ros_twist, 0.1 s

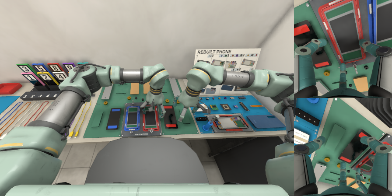R 406 -197 69, 0 0 -100, -3 100 0, 99, tips 0 -58 147, 50 29 146, -50 29 147. L 434 -40 37, -8 3 -100, -24 97 4, 93, tips 0 54 147, 47 -27 146, -47 -28 147. Base. Head 0 48. Camera 106 -2 517, 67 0 -75, 0 -100 0

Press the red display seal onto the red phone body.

right_twist: {linear: {x: 0.000, y: 0.000, z: 0.000}, angular: {x: 0.00, y: 0.00, z: 0.00}}
right_gripper: {position: 0.099}
right_thumb: {thumb_x: 0.000, thumb_y: 0.000, thumb_z: 0.000}
right_index: {index_x: 0.000, index_y: 0.000, index_z: 0.000}
right_middle: {middle_x: 0.000, middle_y: 0.000, middle_z: 0.000}
left_twist: {linear: {x: 0.005, y: 0.004, z: 0.005}, angular: {x: 0.00, y: 0.00, z: 0.00}}
left_gripper: {position: 0.078}
left_thumb: {thumb_x: 0.000, thumb_y: 0.000, thumb_z: 0.000}
left_index: {index_x: 0.000, index_y: 0.000, index_z: 0.000}
left_middle: {middle_x: 0.000, middle_y: 0.000, middle_z: 0.000}
cmd_vel: {linear: {x: 0.000, y: 0.000}, angular: {z: 0.00}}
head: {pan: 0.00, tilt: 0.00}
